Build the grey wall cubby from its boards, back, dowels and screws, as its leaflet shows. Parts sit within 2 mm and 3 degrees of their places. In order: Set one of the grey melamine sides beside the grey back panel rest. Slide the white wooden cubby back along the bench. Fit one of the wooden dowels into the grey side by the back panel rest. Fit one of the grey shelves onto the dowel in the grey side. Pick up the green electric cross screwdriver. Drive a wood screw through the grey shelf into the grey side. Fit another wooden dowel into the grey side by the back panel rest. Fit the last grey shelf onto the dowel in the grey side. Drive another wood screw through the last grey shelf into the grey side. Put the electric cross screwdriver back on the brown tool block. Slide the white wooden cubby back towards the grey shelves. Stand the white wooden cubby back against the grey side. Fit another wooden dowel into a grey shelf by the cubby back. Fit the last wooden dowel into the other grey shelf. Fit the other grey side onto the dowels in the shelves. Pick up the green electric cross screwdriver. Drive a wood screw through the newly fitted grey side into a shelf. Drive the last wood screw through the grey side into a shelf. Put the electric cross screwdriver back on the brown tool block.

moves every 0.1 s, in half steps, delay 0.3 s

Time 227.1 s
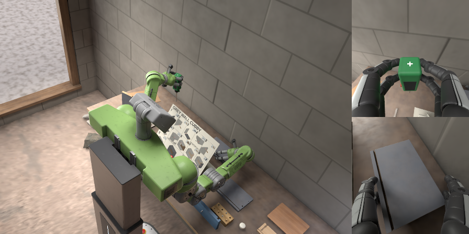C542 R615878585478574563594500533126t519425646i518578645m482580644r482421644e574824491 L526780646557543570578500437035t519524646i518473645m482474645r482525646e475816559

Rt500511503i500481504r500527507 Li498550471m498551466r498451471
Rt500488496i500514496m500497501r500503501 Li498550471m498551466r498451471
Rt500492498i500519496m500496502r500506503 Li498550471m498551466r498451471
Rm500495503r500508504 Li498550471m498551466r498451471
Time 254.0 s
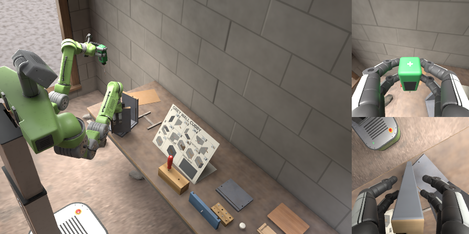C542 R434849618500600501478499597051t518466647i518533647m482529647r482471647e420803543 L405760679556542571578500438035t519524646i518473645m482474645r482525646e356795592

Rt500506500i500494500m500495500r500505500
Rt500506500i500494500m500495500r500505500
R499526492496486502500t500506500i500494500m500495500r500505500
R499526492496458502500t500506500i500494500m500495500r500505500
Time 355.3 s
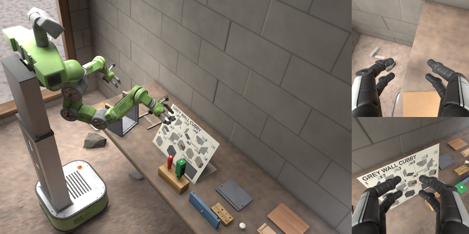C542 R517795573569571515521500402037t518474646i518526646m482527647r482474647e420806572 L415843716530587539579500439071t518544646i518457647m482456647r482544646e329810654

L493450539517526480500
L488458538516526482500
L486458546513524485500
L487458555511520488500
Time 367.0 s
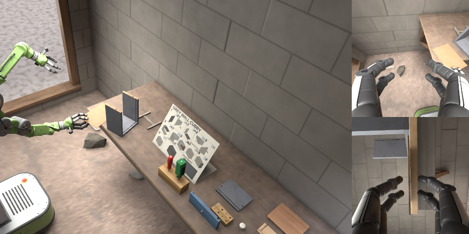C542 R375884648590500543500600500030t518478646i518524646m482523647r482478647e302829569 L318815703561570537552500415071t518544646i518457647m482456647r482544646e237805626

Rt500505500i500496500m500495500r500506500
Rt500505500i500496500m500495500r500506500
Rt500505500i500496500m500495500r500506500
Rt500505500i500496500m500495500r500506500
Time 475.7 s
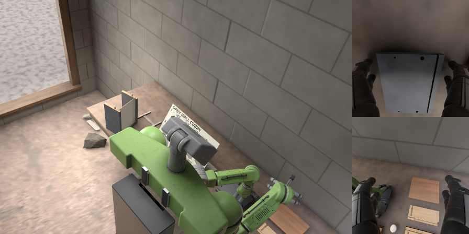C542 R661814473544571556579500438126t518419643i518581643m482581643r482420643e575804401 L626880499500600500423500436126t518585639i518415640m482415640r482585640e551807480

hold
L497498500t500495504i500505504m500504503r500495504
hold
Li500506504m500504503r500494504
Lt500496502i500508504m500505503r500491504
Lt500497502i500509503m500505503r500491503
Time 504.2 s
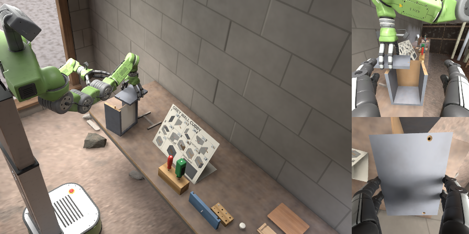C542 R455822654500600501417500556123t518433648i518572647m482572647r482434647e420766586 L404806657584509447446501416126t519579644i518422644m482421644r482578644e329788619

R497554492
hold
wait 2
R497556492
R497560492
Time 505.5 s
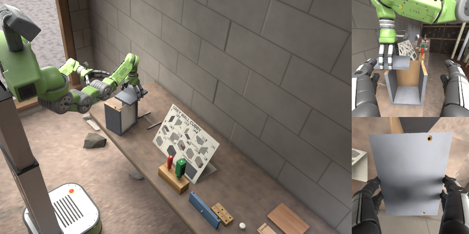C542 R455822654501600501417500556123t518432647i518572647m482572647r482433647e420766586 L404806657584509447446501416126t519579644i518422644m482421644r482578644e329788619

hold
hold
R498546490
R496526489
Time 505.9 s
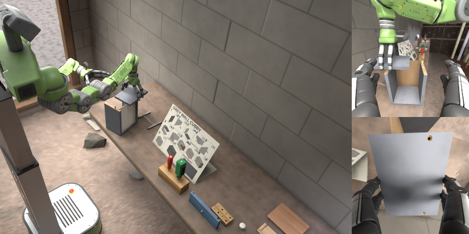C542 R455822654501600501417500556123t518432647i518572647m482572647r482433647e420766586 L404806657584509447446501416126t519579644i518422644m482421644r482578644e329788619

R498506493
R498486493
R492466482
R481452467
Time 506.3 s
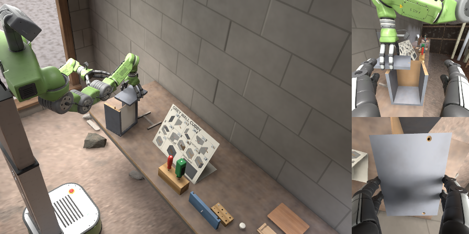C542 R455822654500600500417500556123t518433647i518572647m482572647r482433647e420767586 L404807658584509447447501416126t519579644i518422644m482421644r482578644e329788619

R459466440e476550463 Le502498501
R443486416
R441500409
R443500413
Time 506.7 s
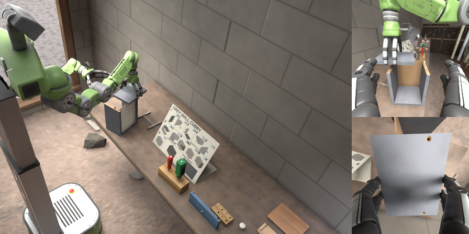C542 R452816650499600499417500556123t518432647i518572647m482572647r482433647e418768583 L405807659584509447446500416126t519579644i518422644m482421644r482578644e328788619

R446502416
R449500421
R459504438
R470510455
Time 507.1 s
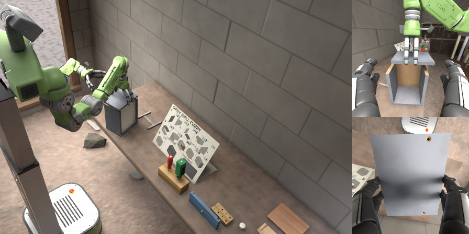C542 R440815631500600500417500556123t518432647i518572647m482572647r482433647e409779568 L405806658584509447446500416126t519579644i518422644m482421644r482578644e328787619

R483508474
R495502490
hold
hold
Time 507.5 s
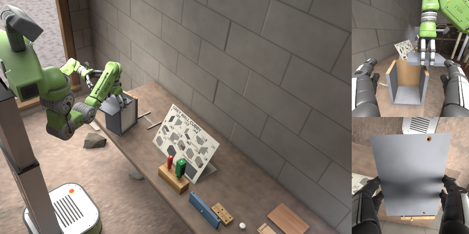C542 R432817619499600500417500556123t518432647i518572647m482572647r482433647e402781555 L405807658584509447446500416126t519579644i518422644m482421644r482578644e329787619

hold
hold
hold
R498500496
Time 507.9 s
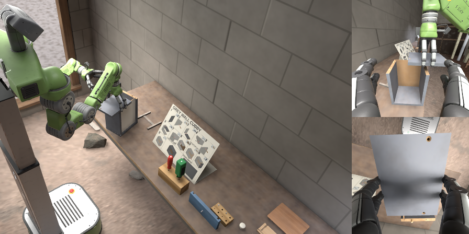C542 R432817619499600499417500556123t518432647i518572647m482572647r482433647e402781554 L405807658584509447446500416126t519579644i518422644m482421644r482578644e329787619

hold
hold
hold
hold
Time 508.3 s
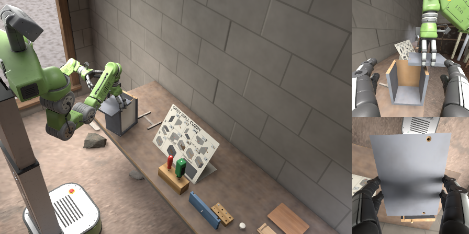C542 R432817619499600499417500556123t518432647i518572647m482572647r482433647e402781554 L405807658584509447446500416126t519579644i518422644m482421644r482578644e329787619

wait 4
R497504497
R497510497
R500514497e500508497
R500516497e500506497
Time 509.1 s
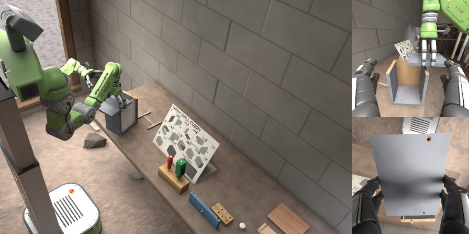C542 R432817619499600499417500556123t518432647i518572647m482572647r482433647e402781554 L405807658584509447446500416126t519579644i518422644m482421644r482578644e329787619

R500518497e500506497
R500526497e497512495
R500534497
R500540497
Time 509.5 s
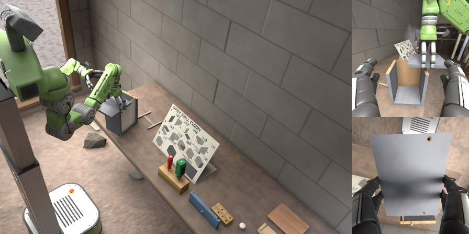C542 R432819619499600500417500556123t518432647i518572647m482572647r482433647e401783554 L405807658584509447446500416126t519579644i518422644m482421644r482578644e329787619

R500544497
R500548497e497522492
R498550496e497520492
R500552497e497522492
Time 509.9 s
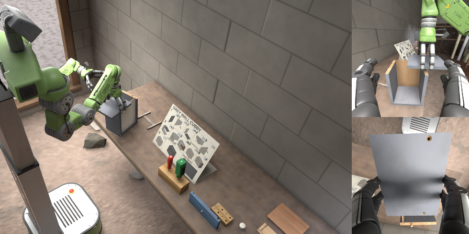C542 R432821619500600500417500556123t518432647i518572647m482572647r482433646e402783554 L404806657584509447446501416126t519579644i518422644m482421644r482578644e329788619

R500550497e497522492
R500548497496500502500e497520492
Re497522492
hold
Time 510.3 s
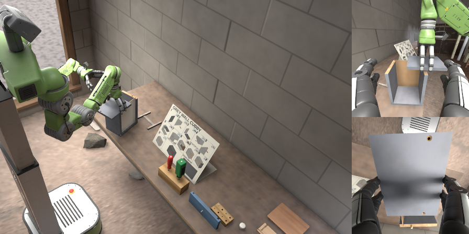C542 R432822619500600501417500556123t518432647i518572647m482572647r482433646e401784553 L404806657584509447446501416126t519579644i518422644m482421644r482578644e329787619

hold
hold
R500550497
R500554497
hold
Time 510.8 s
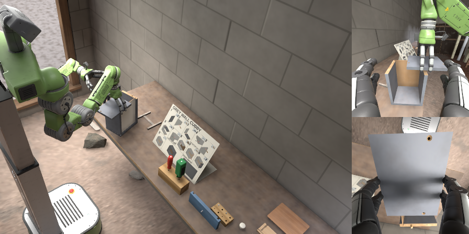C542 R432822619501600501417500556123t518432647i518572647m482572647r482433646e401784553 L404806657584509447446501416126t519579644i518422644m482421644r482578644e329787619

hold
R501554496
hold
hold
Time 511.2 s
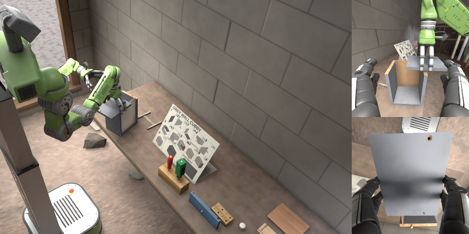C542 R432823619501600501417500556123t518432647i518572647m482572647r482433646e401784553 L404806657584509447446501416126t519579644i518422644m482421644r482578644e329787619

R500538497
R501522496
R500504497
R501486498
R507476517
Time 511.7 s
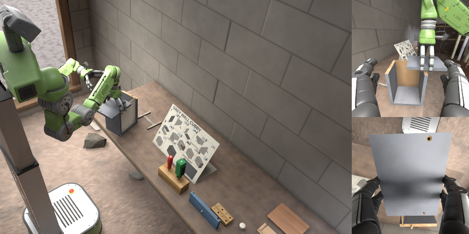C542 R432822619501600500417500556123t518432647i518572647m482572647r482433646e401784553 L404806657584509447447501416126t519579644i518422644m482421644r482578644e329787619

R512474535
R516486549
R522494559e525464554 Le502502501
R526498565
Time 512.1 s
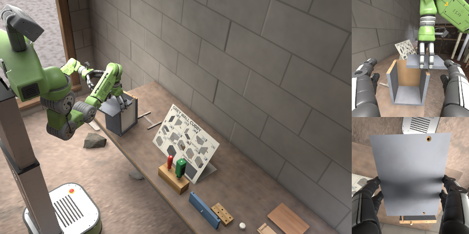C542 R433819623499600499417500556123t518432647i518571647m482572647r482433646e402780555 L405807658584509447446500416126t519579644i518422644m482421644r482578644e329788619

R524500561
R517506541
R508508521
R502504504
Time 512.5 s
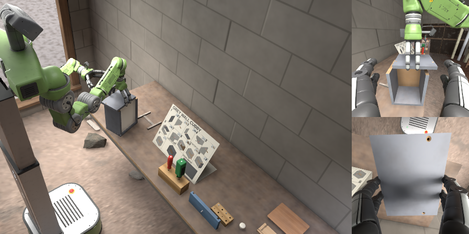C542 R438819636499600498417500556123t518432647i518571647m482572647r482433646e407773567 L405807658584509447447500415126t519579644i518422644m482421644r482578644e329788619

R500498497
hold
hold
hold
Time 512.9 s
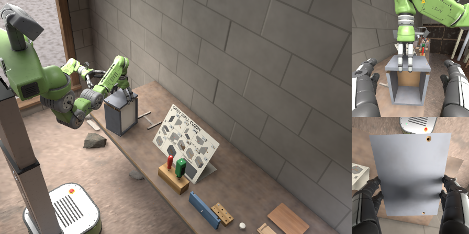C542 R440820641499600499417500556123t518432647i518571647m482572647r482433646e409772572 L405807658584509447447500416126t519579644i518422644m482421644r482578644e328788619

hold
hold
hold
R500498497
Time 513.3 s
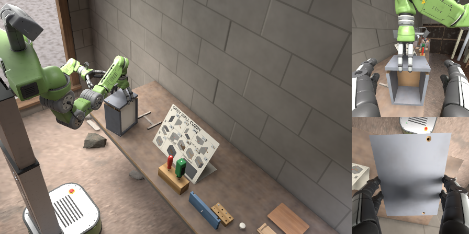C542 R440820641500600499417500556123t518432647i518571647m482572647r482433646e409772572 L405807658584509447446500416126t519579644i518422644m482421644r482578644e329788619

R500498497
hold
hold
hold
hold
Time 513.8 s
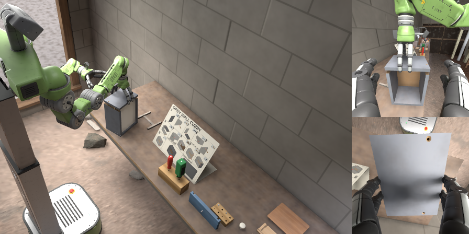C542 R440820641500600499417500556123t518432647i518571647m482572647r482433646e409772572 L405807658584509447446500416126t519579644i518422644m482421644r482578644e328788619

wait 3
R498500496
R497502497
R497504497
R498504496
R498506496
R500506497
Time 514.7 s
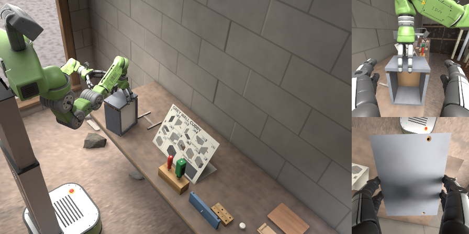C542 R440821641500600499417500556123t518432647i518571647m482572647r482433646e409773572 L405807658584509447446500416126t519579644i518422644m482421644r482578644e328788619

R500506497
R500506497
hold
hold
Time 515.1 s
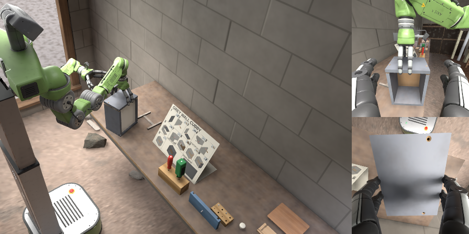C542 R440823641500600499417500556123t518432647i518572647m482572647r482433646e409773572 L405807658584509447446500416126t519579644i518422644m482421644r482578644e328788619

hold
R500514494
R500522494
R500526497
R501532496
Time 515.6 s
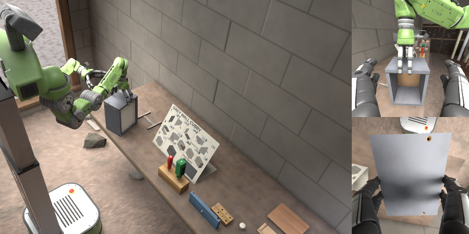C542 R440823641500600499417501556123t518432647i518571647m482572647r482433646e409774572 L405807658584509447446500416126t519579644i518422644m482421644r482578644e329788619

hold
R500530494
hold
hold
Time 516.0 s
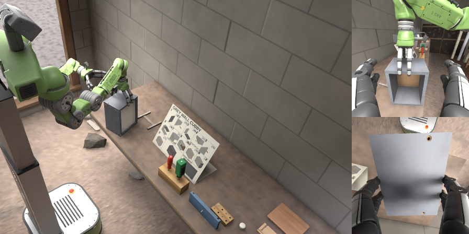C542 R440824641501600500417501556123t518432647i518572647m482572647r482433646e409774572 L404806657584509447446501416126t519579644i518422644m482421644r482578644e329788619

R500528494
hold
hold
R500534494
R500540494
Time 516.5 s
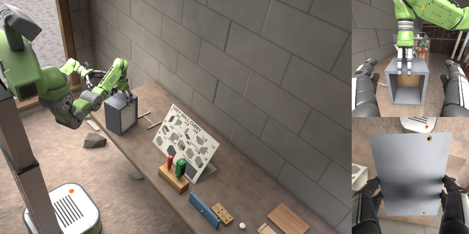C542 R440824641501600500417501556123t518432647i518572647m482572647r482433646e409774572 L404807658584509447446501416126t519579644i518422644m482421644r482578644e329788619

R500544494
R500548494
hold
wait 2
R500552494
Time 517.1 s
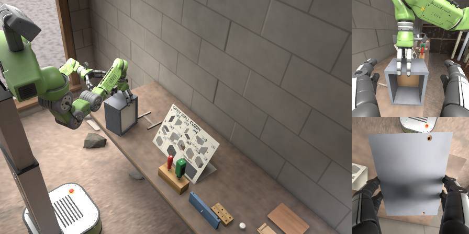C542 R440824641501600500417501556123t518432647i518572647m482572647r482433646e409775572 L404806657584509447446501416126t519579644i518422644m482421644r482578644e329788619

R500556494
hold
hold
hold
R500540494
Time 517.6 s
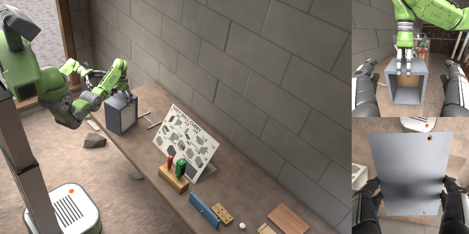C542 R440825641502600501417501556123t518432647i518572647m482572647r482433646e409775572 L404806657584509447446501416126t519579644i518422644m482421644r482578644e329788619

R500526494
R501514496
R500500494
R498494496
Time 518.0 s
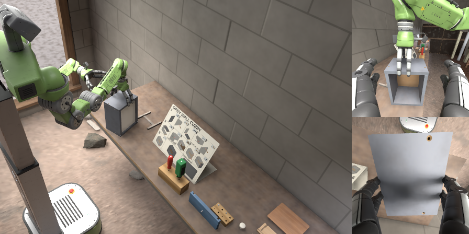C542 R440824641501600500417501556123t518432647i518572647m482572647r482433646e409775572 L404806657584509447447501416126t519579644i518422644m482421644r482578644e329788619

R498488496
R498482496
R498478496
R498478496
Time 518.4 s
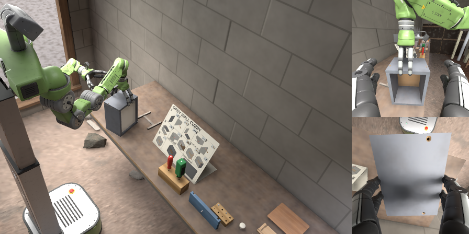C542 R440824641500600499417500556123t518432647i518571647m482572647r482433646e409774572 L405807658584509447446500416126t519579644i518422644m482421644r482578644e329788619

hold
hold
hold
hold
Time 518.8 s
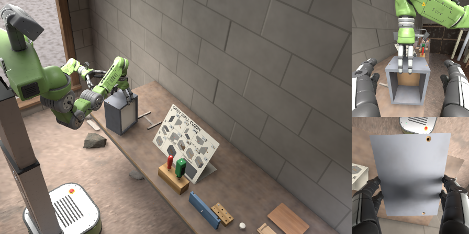C542 R440822641500600499417500556123t518432647i518571647m482572647r482433646e409773571 L405807658584509447447500416126t519579644i518422644m482421644r482578644e328788619

hold
hold
hold
hold
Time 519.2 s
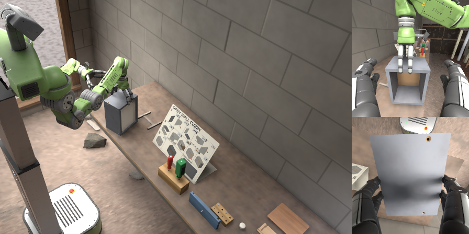C542 R440822641500600499417500556123t518432647i518571647m482572647r482433646e409773571 L405807658584509447446500416126t519579644i518422644m482421644r482578644e328788619

hold
hold
R500504497
R500514497
R498508496
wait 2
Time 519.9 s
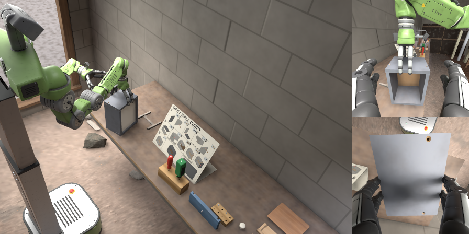C542 R440824641499600499417500556123t518432647i518571647m482572647r482433646e409773571 L405807658584509447446500416126t519579644i518422644m482421644r482578644e328788619

hold
R500500494t500524504i500465506m500464506r500537503
Rt500499500i500500501m500500501r500500501
Ri500501500m500501500r500499500
Rt500499500i500501500m500501500r500499500
Rt500499500i500500499m500500499r500499500
Rt500498500i500501499m500501499r500499500
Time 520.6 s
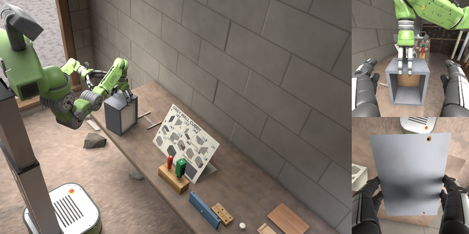C542 R440824641500600499417500556126t518431647i518573647m482573647r482432646e409774572 L405807658584509447446500416126t519579644i518422644m482421644r482578644e328788619

Rt500490497i500508495m500508495r500490497
Rt500491496i500511494m500511493
Ri500507496m500507496
Ri500501499m500502499
Ri500497502m500497502
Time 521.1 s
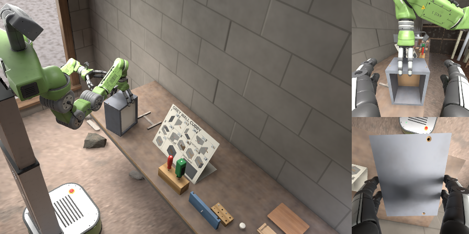C542 R440824641500600499417500556126t518426646i518577645m482577645r482427646e409774571 L405807658584509447446500416126t519579644i518422644m482421644r482578644e329788619

hold
hold
hold
hold
